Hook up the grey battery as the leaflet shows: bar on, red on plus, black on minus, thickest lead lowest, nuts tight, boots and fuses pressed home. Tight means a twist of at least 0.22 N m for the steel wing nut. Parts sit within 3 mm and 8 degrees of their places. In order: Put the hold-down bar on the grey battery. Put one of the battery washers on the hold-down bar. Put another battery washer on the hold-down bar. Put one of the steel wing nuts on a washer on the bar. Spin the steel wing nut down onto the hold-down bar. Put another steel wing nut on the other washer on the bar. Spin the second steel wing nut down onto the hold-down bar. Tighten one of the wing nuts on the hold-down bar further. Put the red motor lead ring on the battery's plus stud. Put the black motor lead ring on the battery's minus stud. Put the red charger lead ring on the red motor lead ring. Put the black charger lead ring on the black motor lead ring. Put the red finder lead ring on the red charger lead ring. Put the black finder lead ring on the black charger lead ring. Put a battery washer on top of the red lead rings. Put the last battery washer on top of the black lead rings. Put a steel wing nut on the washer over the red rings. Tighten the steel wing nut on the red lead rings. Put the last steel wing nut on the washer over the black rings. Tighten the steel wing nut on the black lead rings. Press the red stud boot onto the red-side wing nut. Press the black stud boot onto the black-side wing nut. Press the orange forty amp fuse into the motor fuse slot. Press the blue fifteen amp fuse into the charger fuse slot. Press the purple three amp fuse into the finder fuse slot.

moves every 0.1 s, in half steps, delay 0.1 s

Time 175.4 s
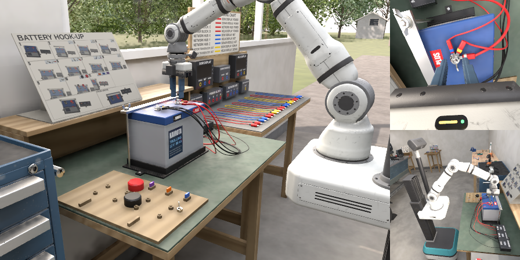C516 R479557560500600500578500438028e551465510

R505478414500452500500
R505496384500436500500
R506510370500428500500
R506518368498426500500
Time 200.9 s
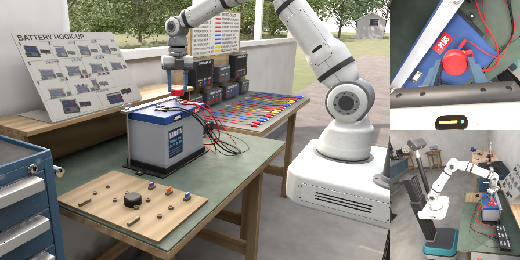C516 R479554561499600500598501522048e552465511

R500510500
R500510500
R500512500
R500512500
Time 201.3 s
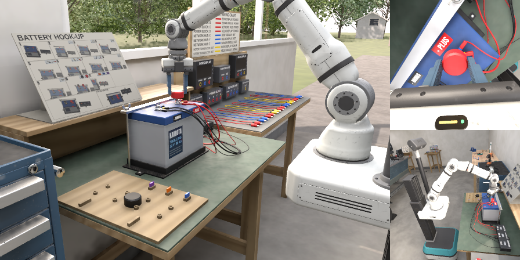C516 R479556561499600500598501522048e551465511

R500510498
R502510498
R502510500
R500516500
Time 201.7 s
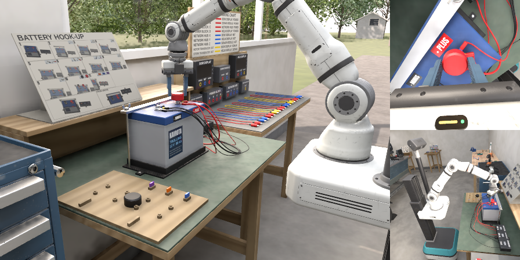C516 R479558561499600501598501522048e551466512

R500520500
R500526500
R500526500
hold
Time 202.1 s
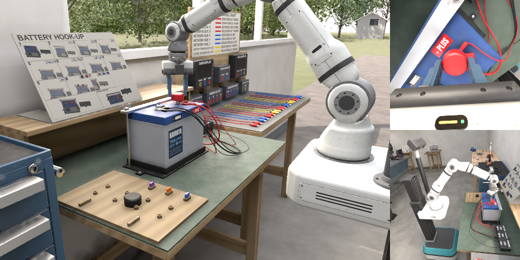C516 R479558561499600501597501522048e550466512

hold
R502510500
R502498500
R502496500
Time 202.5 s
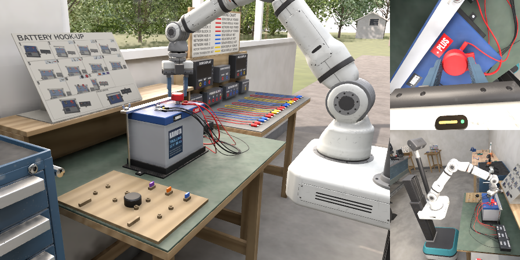C516 R479558561499600501597501522048e551466512

hold
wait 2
R502498500500500498512
R502500500
hold
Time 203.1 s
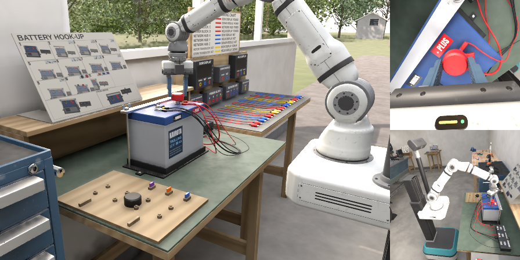C516 R479558561499600501597501522052e551465512

hold
hold
hold
R500480498
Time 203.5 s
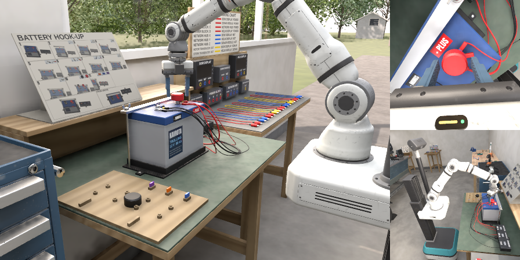C516 R480558561500600501597500522060e551466512

R498460492
R493456470500498500500
R484466443500496500500
R475480411500492500500
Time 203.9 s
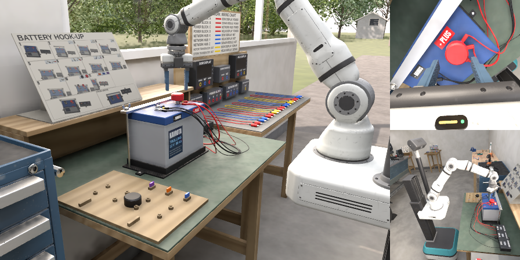C516 R478550555499600501597500524060e552463507

R467494385500490500500
R464500373500490500500
R464504371498490500500
R464510371498488500500
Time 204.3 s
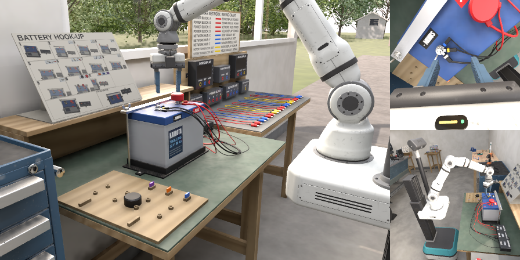C516 R470550529500600501595500531060e551460496

R464518373500488500500
R466532377500490500500
R468544381498490500500
R467558387498488500500
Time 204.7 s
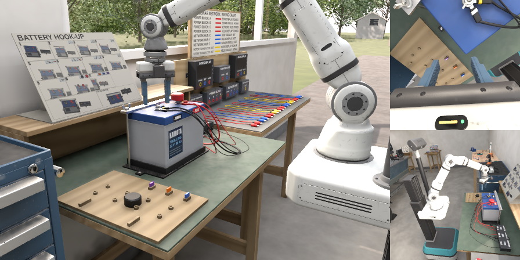C516 R464555505500600501593500538060e548460488

R469572393498488500500
R473584401498488502500
R475592409500490502500
R477598413500490500500
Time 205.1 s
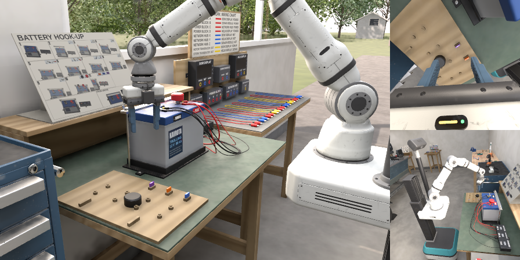C516 R457571483500600500589500546060e539466480

R477600415498490500500
R478594421498490502500
R480586431500490502500
R485576452
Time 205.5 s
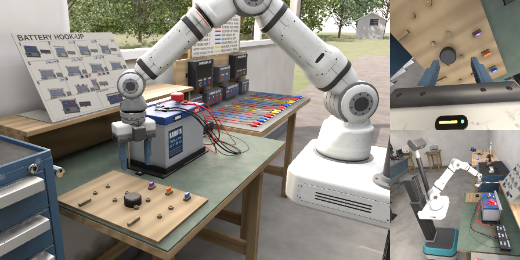C516 R451594463500600501585500553060e526480469

R491566474
R496546490498498502500
R500530496
R502514500500500500500
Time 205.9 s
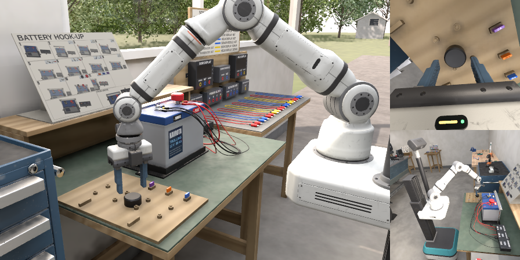C516 R450605460499600500584501554060e521486467

R502504500
hold
hold
hold
R500514502
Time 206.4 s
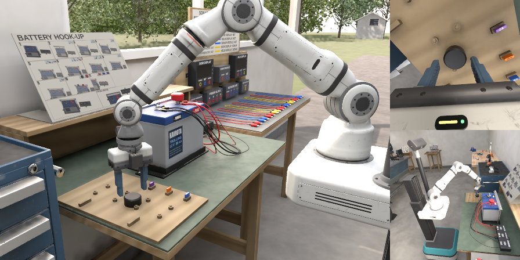C516 R450606460499600500584500554060e521487467

R500528502
R500530500
R500522500
R500510500
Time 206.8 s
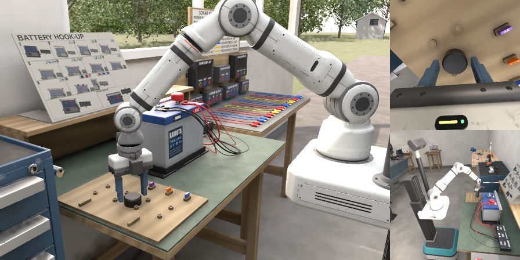C516 R450611460499600500584500554060e518490467

hold
hold
hold
R500500500500500500477
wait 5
